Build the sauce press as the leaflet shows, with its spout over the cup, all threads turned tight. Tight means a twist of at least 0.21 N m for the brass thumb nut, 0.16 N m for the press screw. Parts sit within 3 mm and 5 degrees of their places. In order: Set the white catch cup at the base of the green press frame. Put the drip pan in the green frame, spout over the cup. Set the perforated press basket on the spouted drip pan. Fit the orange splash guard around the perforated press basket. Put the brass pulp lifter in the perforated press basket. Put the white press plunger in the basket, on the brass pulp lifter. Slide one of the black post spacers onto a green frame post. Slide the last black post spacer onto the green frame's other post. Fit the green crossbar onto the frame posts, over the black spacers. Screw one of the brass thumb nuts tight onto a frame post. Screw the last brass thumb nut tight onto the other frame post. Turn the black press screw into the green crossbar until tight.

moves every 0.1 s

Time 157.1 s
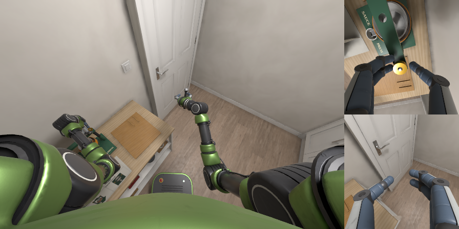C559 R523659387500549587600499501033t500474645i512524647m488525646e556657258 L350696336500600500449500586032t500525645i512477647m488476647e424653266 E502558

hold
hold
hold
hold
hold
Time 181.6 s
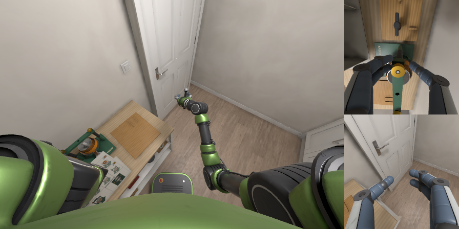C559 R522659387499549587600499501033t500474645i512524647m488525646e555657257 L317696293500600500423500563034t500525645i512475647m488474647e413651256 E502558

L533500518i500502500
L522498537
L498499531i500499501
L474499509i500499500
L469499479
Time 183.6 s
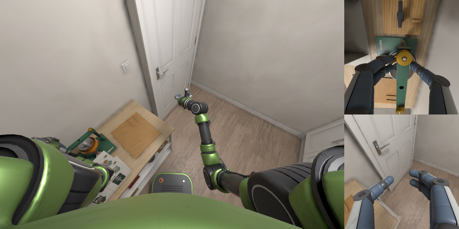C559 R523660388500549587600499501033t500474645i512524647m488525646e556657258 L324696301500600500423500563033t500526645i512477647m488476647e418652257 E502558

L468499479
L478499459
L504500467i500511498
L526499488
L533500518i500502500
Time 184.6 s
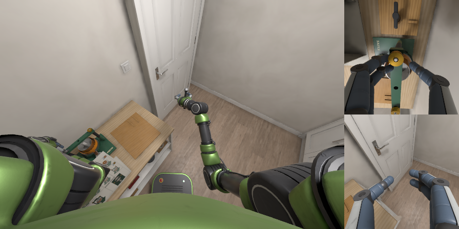C559 R522660387499549587600499501033t500474645i512524647m488525646e555657257 L318696299500600500423500563037t500525645i512467648m488476647e412650257 E502558

L485500462i500511498
L492499475i500506499
Li500502500
hold
Li500499500
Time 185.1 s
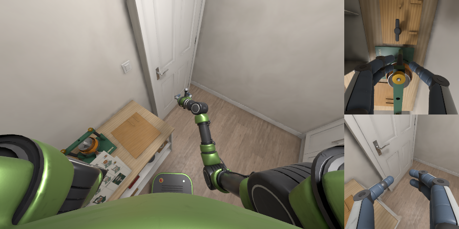C559 R523659388500549587600499501033t500474645i512524647m488525646e556657258 L316696291500600500423500563032t500525645i512477646m488476647e412650256 E502558

Li500499500
hold
hold
L500500497
hold
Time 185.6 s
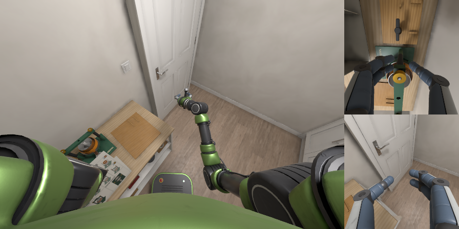C559 R522659388500549587600499501033t500474645i512524647m488525646e556657258 L315696290500600500423500564032t500525645i512476646m488476647e412650255 E502558

hold
hold
hold
hold
hold
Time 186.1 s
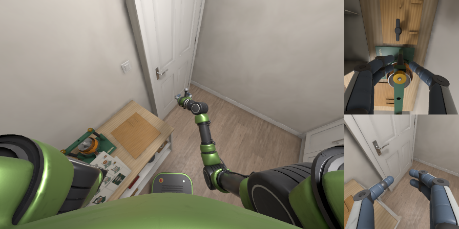C559 R522659388500549587600499501033t500474645i512524647m488525646e556657258 L315696290500600500423500563032t500525645i512476646m488476647e412650255 E502558

L519499504
L536499512
L537499528
L522498539
L497500530
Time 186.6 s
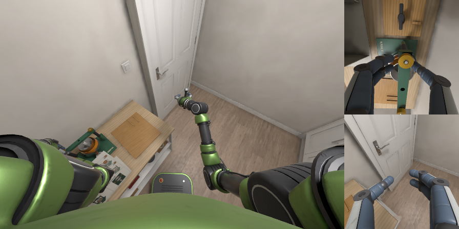C559 R523659388500549587600499501033t500474645i512524647m488525646e556657258 L325696299500600500423500563034t500527646i512476646m488476647e419653256 E502558

L473499508t500495499
L468499479t500499500
L478499461
L504499468i500510499
L527499488i500505500m500507499
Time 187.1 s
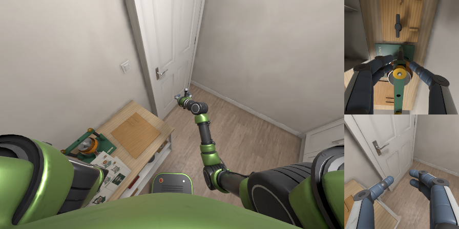C559 R522659387500549587600499501033t500474645i512524647m488525646e556657258 L319696292500600500423500563033t500525645i512476647m488475647e413651256 E502558

L533499518i500501500m500503499
L523498537
L498499531t500495499
L474499509t500495499m500499500
L468499479t500498500
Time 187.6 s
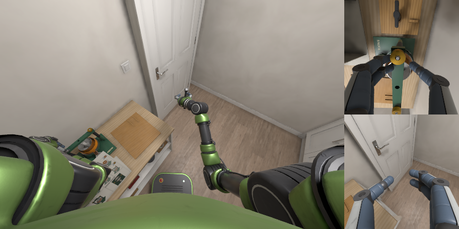C559 R522660387499549587600499501033t500474645i512524647m488525646e555657257 L320696300500600500423500563036t500525645i512468648m488476646e414651257 E502558

L478499460
L504500467t500501500i500510498
L527499488t500501500i500505499m500507499
L533500518i500502500m500503500
L522498537
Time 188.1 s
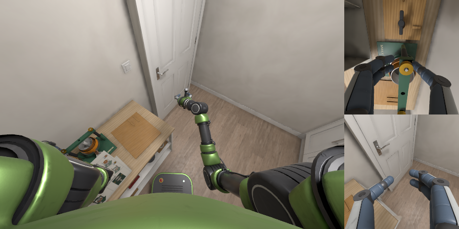C558 R523659388500549587600499501033t500474645i512524647m488525646e557657258 L324696296499600501423499563038t500531647i512477646m488476647e419653256 E502558

L498499531t500495499i500499500
L474499509t500495499
L468499479
L478499460t500499500
L504500467i500510499
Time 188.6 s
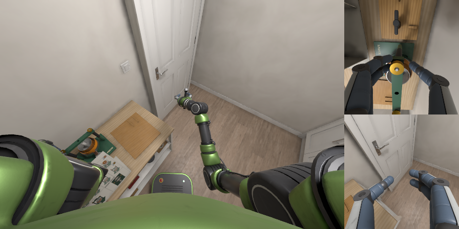C559 R522659387499549587600499501033t500474645i512524647m488525646e555657257 L316696294500600500423500563035t500525645i512474647m488472648e411650257 E502558

L527500488m500507498
L533500518i500502500m500503499
L522498537m500501500
L498499531i500499500
L474498509t500495499
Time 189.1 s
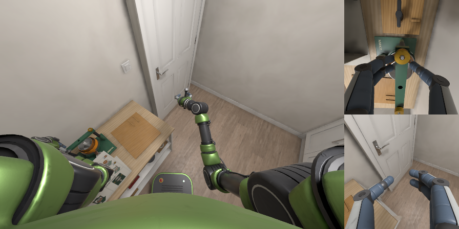C559 R523660388500549587600499501033t500474645i512524647m488525646e555657258 L323696301500600500423500563033t500526646i512475647m488476647e417652257 E502558

L469498479t500499500
L476499461
L492499471i500510498
L506499492i500504499m500507498
L514499509i500501500m500503499
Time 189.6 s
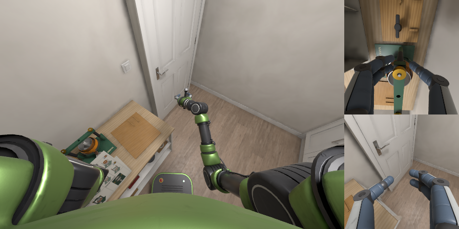C558 R523659388500549587600499501033t500474645i512524647m488525646e556657258 L318696294500600501423500563032t500525646i512477646m488476647e414651256 E502558

L515498514
L511498510
hold
hold
hold
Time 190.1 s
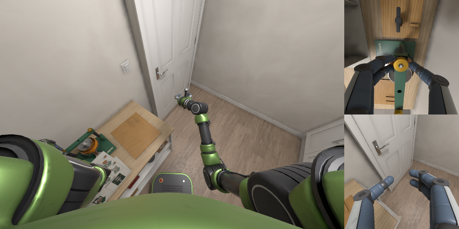C559 R522659387500549587600499501033t500474645i512524647m488525646e555657257 L320696296500600500423500563032t500525646i512476647m488476646e415652256 E502558

hold
hold
hold
hold
L502498500
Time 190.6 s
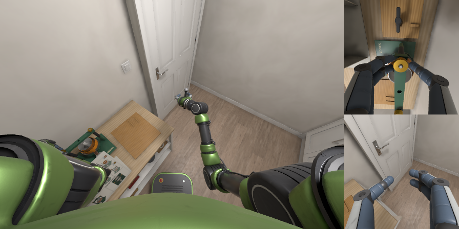C559 R522659388500549587600499501033t500474645i512524647m488525646e556657258 L321696296500600500423500563032t500525646i512476647m488476646e415652256 E502558

L502498500
hold
hold
hold
hold
Lt500494500i500505500m500505500
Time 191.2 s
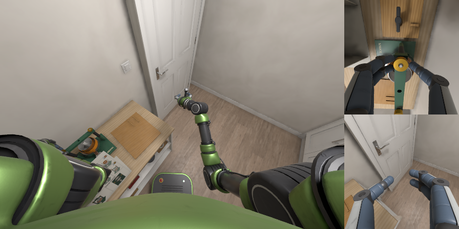C559 R522659388500549587600499501033t500474645i512524647m488525646e556657258 L321696297500600500423500563032t500525646i512476647m488476646e415652257 E502558

L501499499
Lt500494500i500505500
Lt500499500i500502500m500505500
Li500500499m500505500
Lt500494498i500504499m500503499
Lt500485494i500510497m500508497
Lt500481492i500514496m500511495
hold
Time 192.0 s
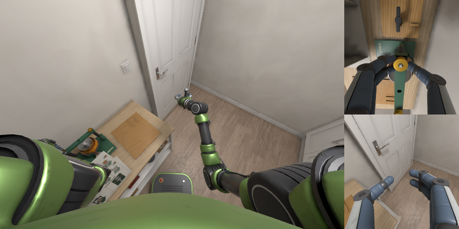C559 R522659388500549587600499501033t500474645i512524647m488525646e556657258 L321696297500600500423500563021t500519645i512480646m488482646e415652257 E502558

L500498499t500482493i500514495m500512495
L500498498500504500500t500480492i500516495m500514495
L500498499500512500500t500478491i500518494m500516494
L500498499500518500500t500478490i500519493m500517494
L501498499500523500500
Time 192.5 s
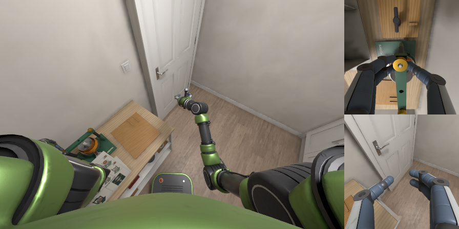C559 R522659387500549587600499501033t500474645i512524647m488525646e556657257 L321696297500600500429500571020t500518645i512480646m488482646e414651256 E502558

L501498498501524500500
L501498498501525500500
L500498498501525500500
L500498499501525501500
L500498499501522501500
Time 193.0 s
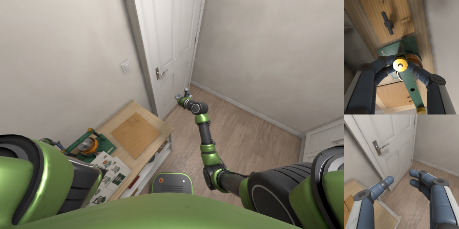C559 R522659387500549587600499501033t500474645i512524647m488525646e556657257 L321696297500600500457500590020t500518645i512480646m488482646e411650256 E502558

L500498498500517500500
L499498498500513500500
L499498498500510500500
L498498498501509501500
L498498498500509501500
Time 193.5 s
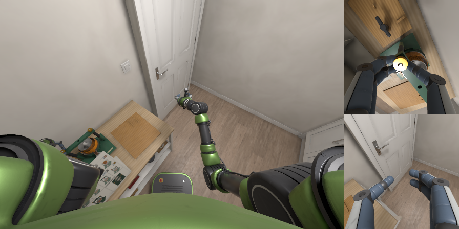C559 R522659387500549587600499501033t500474645i512524647m488525646e555657257 L321696297501600500475500597019t500518645i512479647m488484646e408649256 E502558

L498498498500509501500
L498498498500509500500
L498498498500508500500
L498498498500508500500t500479491i500521492m500514494
L498498498500509501500
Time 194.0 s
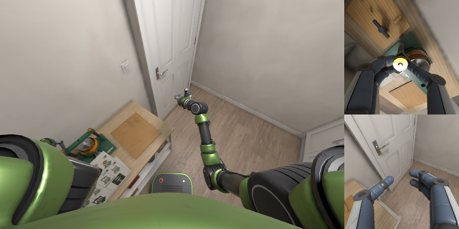C559 R522659387499549587600499501033t500474645i512524647m488525646e555657257 L321696297501600500486500599019t500518645i512479647m488485646e406648256 E502558

L497498498501509501500
L497498498501509501500
L500499499500498500500
hold
hold
